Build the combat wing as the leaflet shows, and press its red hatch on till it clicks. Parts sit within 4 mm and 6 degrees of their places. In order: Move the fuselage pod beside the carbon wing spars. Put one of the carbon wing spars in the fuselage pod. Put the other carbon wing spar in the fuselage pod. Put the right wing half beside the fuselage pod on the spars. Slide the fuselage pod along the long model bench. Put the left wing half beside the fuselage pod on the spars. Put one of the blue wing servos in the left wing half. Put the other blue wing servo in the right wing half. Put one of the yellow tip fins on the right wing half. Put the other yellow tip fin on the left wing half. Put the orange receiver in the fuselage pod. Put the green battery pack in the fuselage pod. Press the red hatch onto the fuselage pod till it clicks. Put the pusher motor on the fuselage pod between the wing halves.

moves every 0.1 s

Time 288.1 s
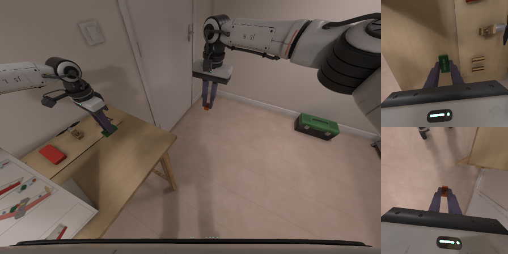C549 R516589358500600500413500549019e565520301 L410610340500600500413500550030e380526273 E500549

R483489498500514500500 L548495488500503500500
R491494499500507501500 L548495488500503499500
R496498500500503501500 L548495488500503499500e513492512
L548495489500503499500
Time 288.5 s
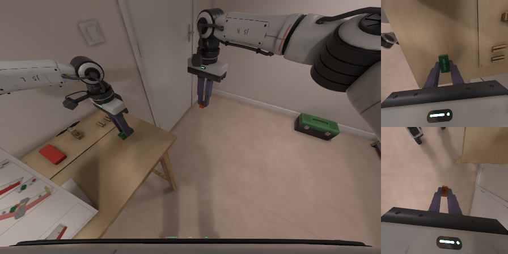C549 R512587358500600500418500558019e561519301 L431608335500600500416500554030e384524278 E500549

L547495489500503500500
L547495488499503500500
L545496488
L537496491500502499500
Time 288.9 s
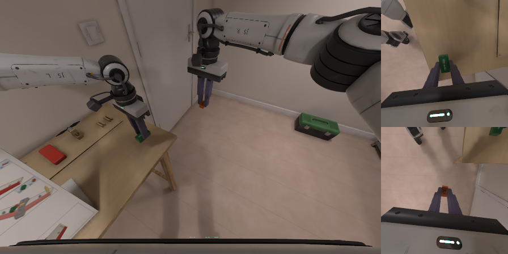C549 R512587358500600500418500558019e561519301 L451606330499600500418500557030e393521285 E500549

L525497494
L513498497500501499500
L506499498
hold
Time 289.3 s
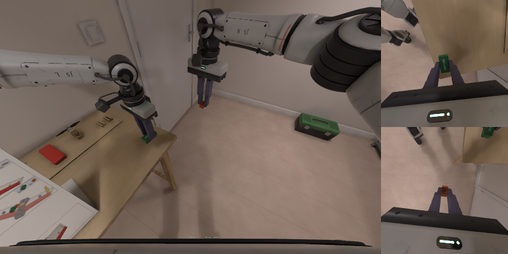C549 R512587358500600500418500558019e561519301 L457605329500600500418500558030e396521287 E500549

L500500500
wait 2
B498500502
B493500506
B485500513
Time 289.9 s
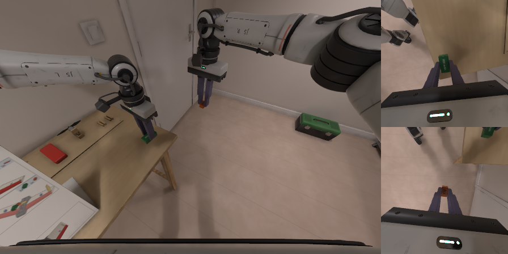C549 R512587358500600499418500558019e561519300 L456606329500600500418500558030e396521286 E500549

R500499499501500499500 B477500520
B470499526
R499498499 L499499499 B463499532
R499499499 B456498538
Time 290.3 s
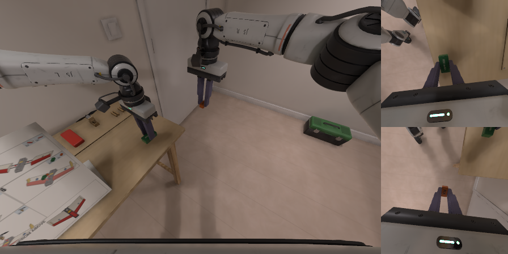C549 R513587358500600500418500558019e560518299 L456606329500600500418501558030e395521283 E500549

B450498543
B445498548
B441497552
B437497555
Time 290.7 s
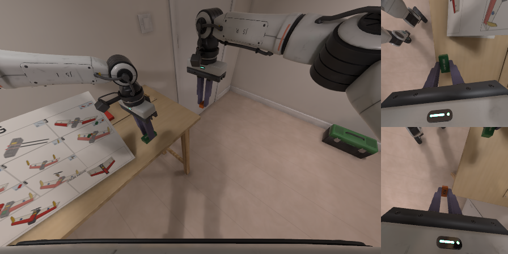C549 R512587358501600500418500558019e561518301 L456606329501600500418501558030e396521287 E500549

R500500500 L500499499 B434496558
B432496560
B431496561
B430496562
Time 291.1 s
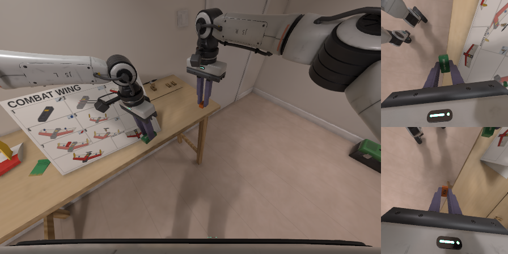C549 R512587358501600500418500558019e561519301 L456605329501600500418501558030e396521287 E500549

L500500500 B430496562
B431496560
R500499500500500501500 B433496558
B437497556
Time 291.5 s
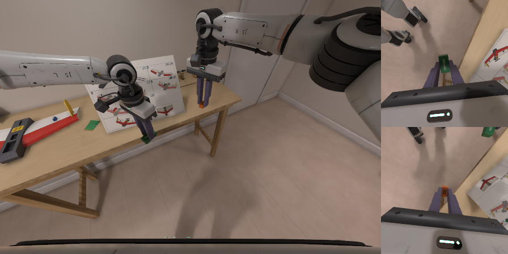C549 R512587358500600500418500558019e561519301 L456605329501600500418501558030e396521287 E500549

R501500500 B441497553
B445497548
B450498544
B456499539
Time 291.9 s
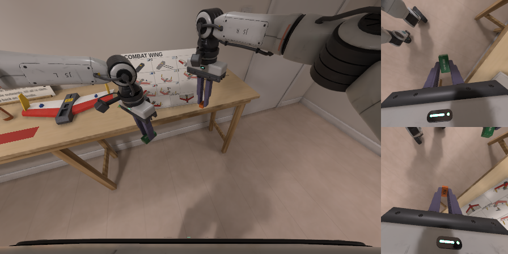C549 R512586358500600500418500558019e561519301 L456605329501600500418500558030e396521287 E500549

L501500501 B462499533
R501501501 B469499527
B476499521
B484500514
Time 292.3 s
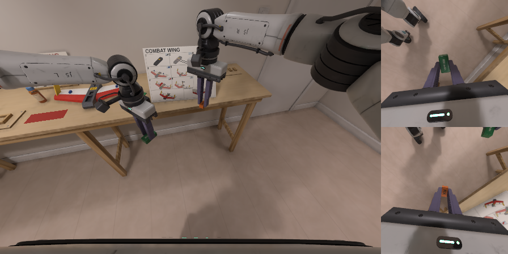C549 R512586358500600500418500558019e561519301 L456605329500600500418500558030e396521288 E500549

R501501501 L501501501 B492500507
Le503496501 B500500504
B508500507
B516501513
